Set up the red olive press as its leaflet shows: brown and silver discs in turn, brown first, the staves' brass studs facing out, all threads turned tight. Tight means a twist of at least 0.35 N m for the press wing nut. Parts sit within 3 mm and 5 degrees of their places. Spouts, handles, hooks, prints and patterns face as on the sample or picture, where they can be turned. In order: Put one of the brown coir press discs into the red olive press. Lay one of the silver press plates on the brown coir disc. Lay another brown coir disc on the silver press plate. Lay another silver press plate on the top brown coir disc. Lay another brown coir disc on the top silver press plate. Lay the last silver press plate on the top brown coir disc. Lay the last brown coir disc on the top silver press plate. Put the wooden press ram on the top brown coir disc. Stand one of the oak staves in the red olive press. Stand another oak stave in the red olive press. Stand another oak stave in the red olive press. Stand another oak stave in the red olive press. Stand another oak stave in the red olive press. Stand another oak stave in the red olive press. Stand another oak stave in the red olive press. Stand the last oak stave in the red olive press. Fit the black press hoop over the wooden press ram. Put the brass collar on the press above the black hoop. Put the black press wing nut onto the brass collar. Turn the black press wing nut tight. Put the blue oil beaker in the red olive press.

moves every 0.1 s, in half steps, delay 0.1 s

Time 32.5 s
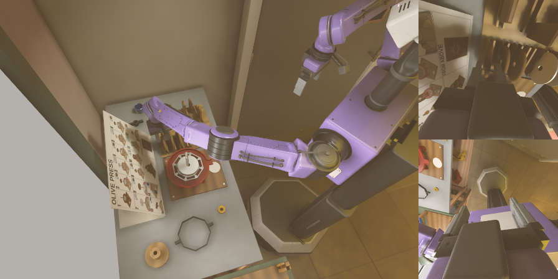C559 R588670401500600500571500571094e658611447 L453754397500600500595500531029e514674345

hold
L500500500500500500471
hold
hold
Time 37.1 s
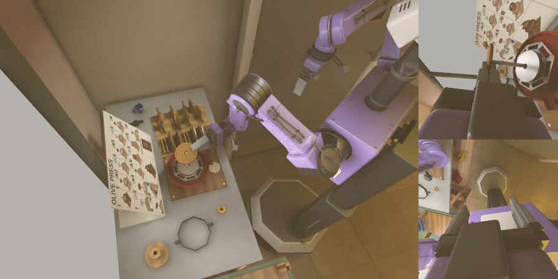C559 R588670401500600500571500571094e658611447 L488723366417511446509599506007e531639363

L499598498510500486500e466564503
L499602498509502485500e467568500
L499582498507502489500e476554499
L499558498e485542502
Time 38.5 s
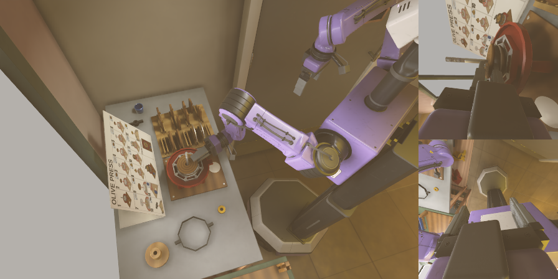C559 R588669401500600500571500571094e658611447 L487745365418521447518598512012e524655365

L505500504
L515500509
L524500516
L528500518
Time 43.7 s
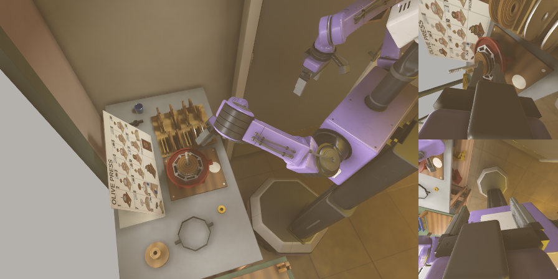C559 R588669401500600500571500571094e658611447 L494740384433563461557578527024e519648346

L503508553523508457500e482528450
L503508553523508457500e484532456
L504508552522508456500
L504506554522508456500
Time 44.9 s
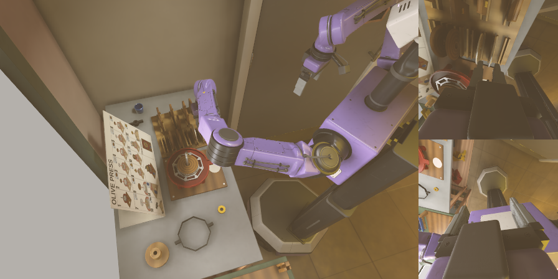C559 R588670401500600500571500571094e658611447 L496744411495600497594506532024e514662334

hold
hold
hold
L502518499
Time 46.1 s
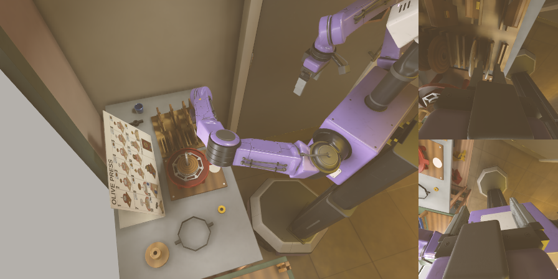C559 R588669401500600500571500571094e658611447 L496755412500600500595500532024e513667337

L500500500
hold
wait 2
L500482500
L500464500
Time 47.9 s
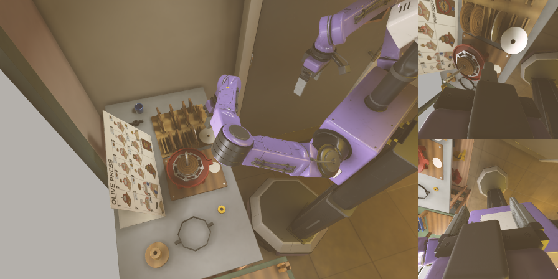C559 R588669401500600500571500571094e658611447 L503728397464591482585540533000e518649329

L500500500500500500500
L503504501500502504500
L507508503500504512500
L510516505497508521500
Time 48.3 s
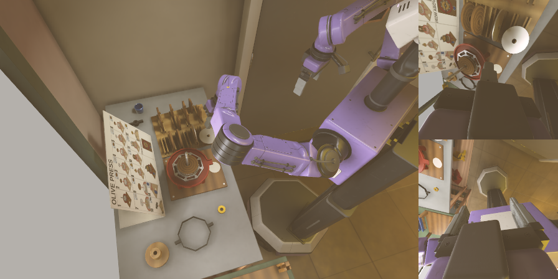C559 R588670401500600500571500571094e658611447 L502729397463591481585541533000e518648329

L513522509497512528500
L515526512496514535500
L517530513495516541500
L520530513495518544500e513496580
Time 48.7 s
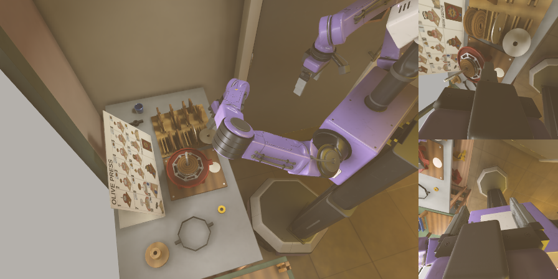C559 R588669401500600500571500571094e658611447 L504732398449584482580554528000e518647334

L523532514495518544520e516500589
L524532516495518544500e522506598
L524532516495518544500e531508606
L522530517496518545500e540516612
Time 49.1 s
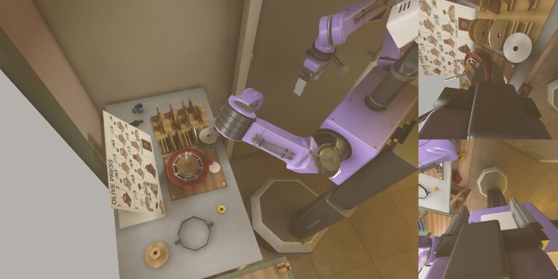C559 R588669401500600500571500571094e658611447 L508737400428568486566573518020e521647349

L524530516496518545500e547524615
L524530516496518545500
L526530514493518545500
L526532514493518545500
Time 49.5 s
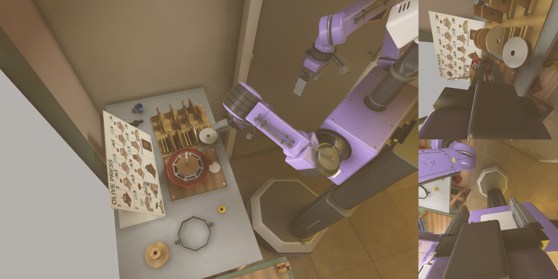C559 R588669401500600500571500571094e658611447 L512742403412546493545589510020e528650368

L527532516493518545500
L527534516495518544500e584572596
L530534517495518544500e586582583
L526536514496516538500e562586558
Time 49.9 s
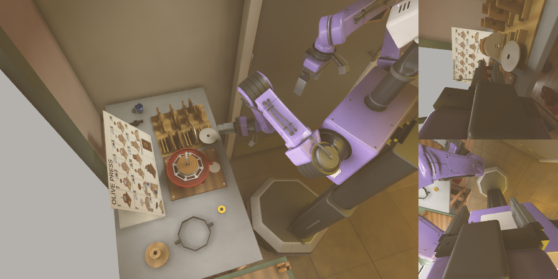C559 R588669401500600500571500571094e658611447 L516748406402521501521598503020e542659387

L522536512498512527500e541578535
L511530507498506515500
hold
hold
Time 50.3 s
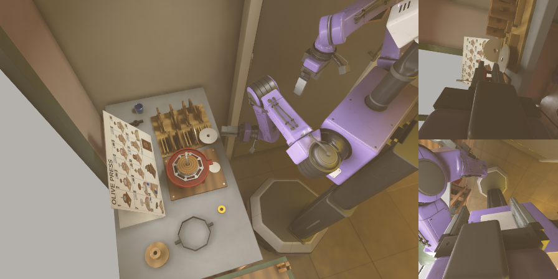C559 R588669401500600500571500571094e658611447 L520754408400503508503600500020e551672395

L502502499500500500500
L502500499
hold
L499502498
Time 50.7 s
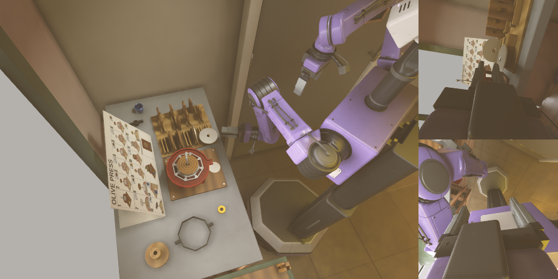C559 R588670401500600500571500571094e658611447 L520755408400502509502600500020e551674395

L499514498
L499528498
L494548499e492546495
L486554500
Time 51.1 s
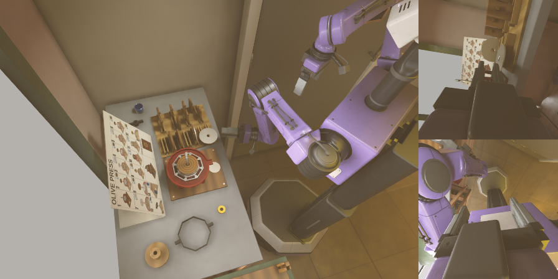C559 R588669401500600500571500571094e658611447 L520757408400502509502600500020e551675395

L472546501
L463528502
L462512503
L468504501
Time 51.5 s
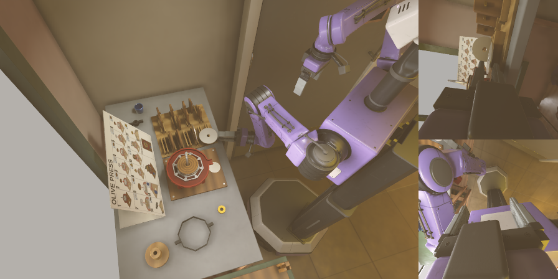C559 R588669401500600500571500571094e658611447 L516764408400502508502600500020e549683394

L479500501
hold
hold
L500500500500502500480
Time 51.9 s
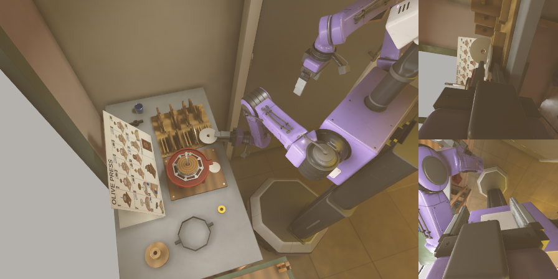C559 R588669401500600500571500571094e658611447 L512765408400502509502600500020e546683392

hold
hold
hold
hold
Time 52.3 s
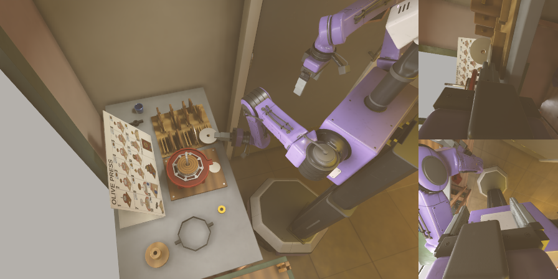C559 R588669401500600500571500571094e658611447 L512765408400502509502600500003e546683392

hold
L501484502
L500464500e491464496
Re500496500 L499428498500498500500e490430495
L496400493e490404492
L493380485500496500500e489384483
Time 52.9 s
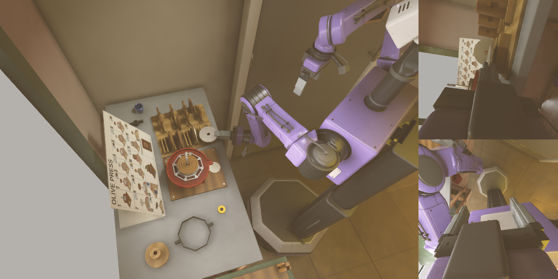C559 R588669401500600500571500571094e658611447 L512760408400502509502600500003e545678392

L487372475500494500500e488376470
L480374461500490500500e483378454
L471380447500486500500e480384442
L462392432502484499500e476394428
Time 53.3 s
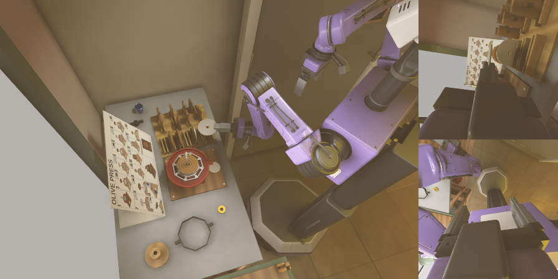C559 R588670401500600500571500571094e658611447 L510740405400504507504600500003e543658387

L456404419501480497500e471404417
L449420404501478497500e466418405
L445430395500476496500e465430397
L443444387501474494500e467442391
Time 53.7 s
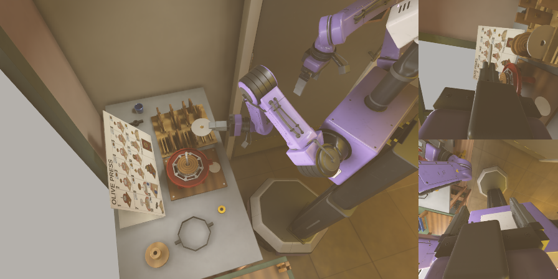C559 R588669401500600500571500571094e658611447 L503723392400506497506600500003e538641373

L443456387501472494500e470454389
L445474390501474494500e472472399
L450492402500476496500e475488416
L465512430e479504456
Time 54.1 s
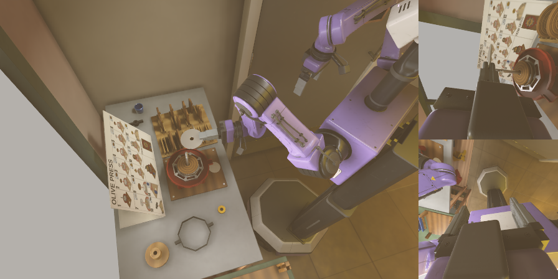C559 R588670401500600500571500571094e658611447 L493715373402509482509600502003e532632354

L481526462499490498500e485518491
L494522487
L499514498
hold
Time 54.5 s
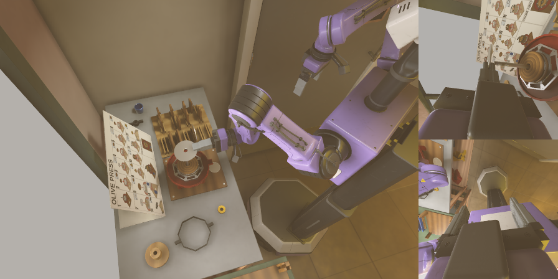C559 R588670400500600500571500571094e658611447 L488718364404511475510599502003e529634349

hold
hold
hold
L502510499
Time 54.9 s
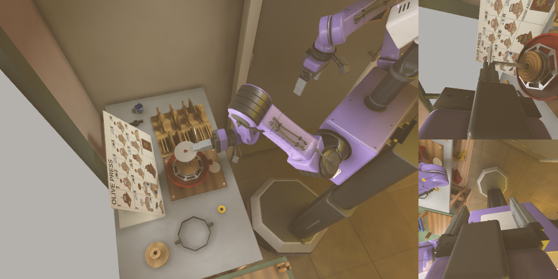C559 R588669401500600500571500571094e658611447 L488718364404511474511599502003e529634350

L503526501
L503548501502500499500
L500566500503500493500e477550527
L500590500503500486500e466564514
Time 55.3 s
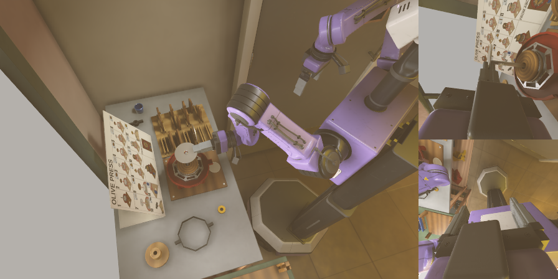C559 R588669401500600500571500571094e658611447 L489722364404511474510599503003e528637353

L499606498504500481500e462574503
L502596499504502483500e471568507
L503572501e480552510
L506538501
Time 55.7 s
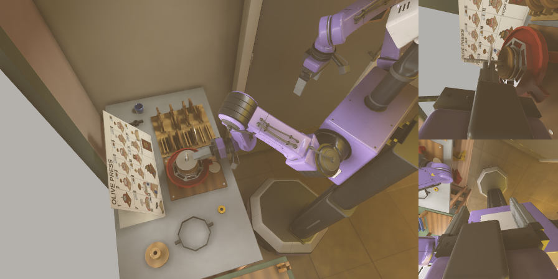C559 R588670401500600500571500571094e658611447 L488738364405519474519598505003e522648355

hold
hold
hold
hold
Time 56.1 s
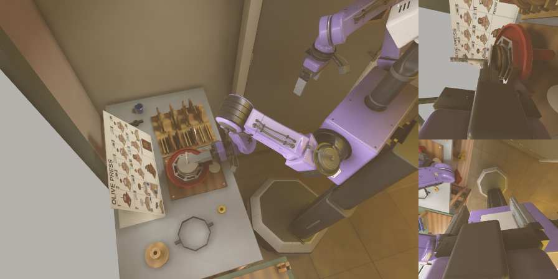C559 R588669401500600500571500571094e658611447 L489743364405521475521598505003e521652357

L500500500500498500510
L500500500500498500506
hold
hold
hold
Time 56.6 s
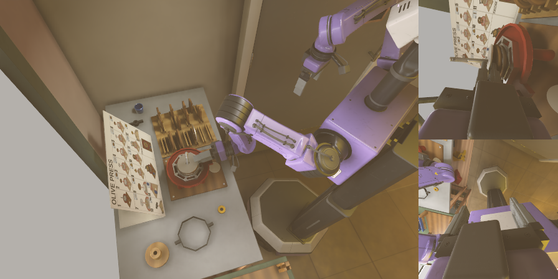C559 R588669401500600500571500571094e658611447 L489743364406521475521598505008e521652357

L507500500
L515500502
L523500502
L524500504
L521500503
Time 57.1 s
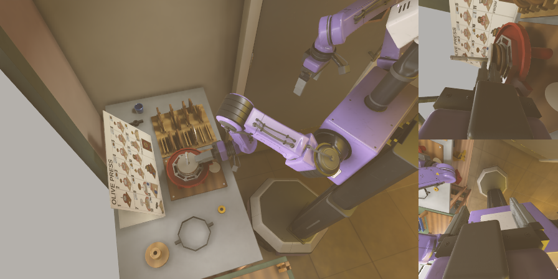C559 R588669401500600500571500571094e658611447 L491743364406521475521598505008e522652358

L514500503
L514492503
L517482504
L518468505e508472495
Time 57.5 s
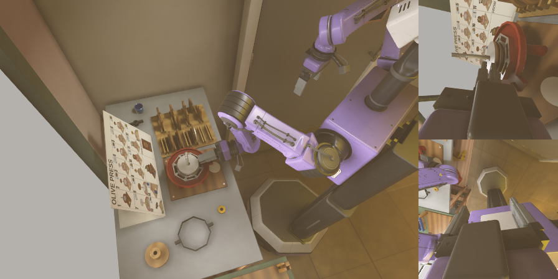C559 R588669401500600500571500571094e658611447 L494743365406521475521598505008e523652361

L514462503
L508470502
hold
hold
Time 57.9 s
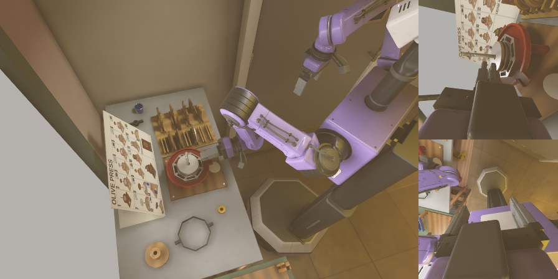C559 R588669401500600500571500571094e658611447 L496737366406522475521598505008e525647359

hold
L495500510503500493500
L491502520506500484500
L484506534509500473500
